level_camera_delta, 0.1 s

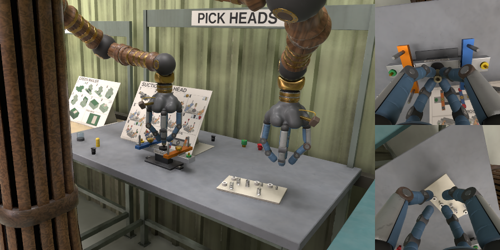R 307 369 998, 0 100 0, -94 0 35, 32, tips 0 -26 179, 27 0 179, 0 26 179, -26 0 179. L -81 399 1274, 0 100 0, -100 0 -2, 17, tips 0 19 178, 18 0 179, 0 -18 179, -18 0 179. Base. Camera 507, 1 26 96, 100 -3 0

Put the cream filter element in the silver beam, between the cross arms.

R500500500500500500499i500500500m500500500r500500501 L480486513500500500517t500511500i512500500m500488500r488500500 B500500500
